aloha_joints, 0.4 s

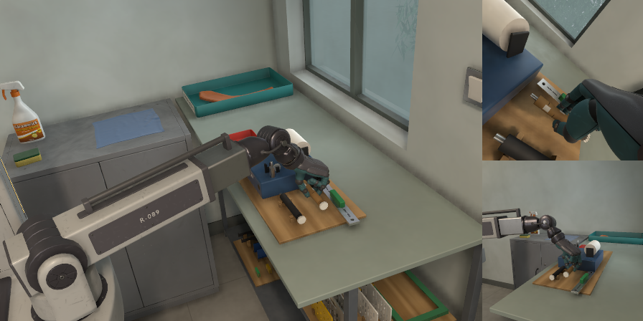R joints -12 94 90 -10 -59 17, 716 131 59, -1 0 -100, 100 -4 -1, 14, tips 15 31 122, 23 59 122, 6 60 123, -8 29 64, -17 32 56. Torso joints 620. Camera 218 -816 787, 26 83 -49, 93 -36 -11
[-0.212, 1.642, 0.090, -0.177, -1.026, 0.300, 0.15, 0.015, 0.031, 0.122, 0.023, 0.059, 0.122, 0.006, 0.060, 0.123, -0.008, 0.029, 0.064, -0.017, 0.032, 0.056, 0.620]

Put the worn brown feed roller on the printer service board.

[-0.214, 1.580, 0.088, -0.188, -0.964, 0.317, 0.00, 0.016, 0.050, 0.114, 0.022, 0.050, 0.120, 0.006, 0.050, 0.119, -0.009, 0.029, 0.063, -0.016, 0.032, 0.057, 0.620]
